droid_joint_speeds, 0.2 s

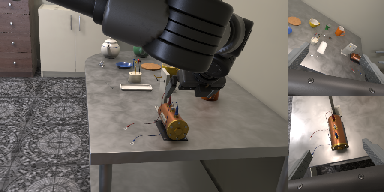R joints 70 44 -81 82 -45 13 -124, 631 -210 986, 25 66 -71, 93 -36 0, 110. L joints -13 63 47 137 -65 -6 -65, 454 424 1209, 84 -37 -40, -26 -92 30, 110. Torso joints 838. Camera 72 -834 1298, 51 78 -37, 85 -52 8

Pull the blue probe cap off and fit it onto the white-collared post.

[0.00, 0.00, 0.00, 0.00, 0.00, 0.00, 0.00, 0.00, 0.00, 0.00, 0.00, 0.00, 0.00, 0.00, 0.00, 0.00, 0.000]
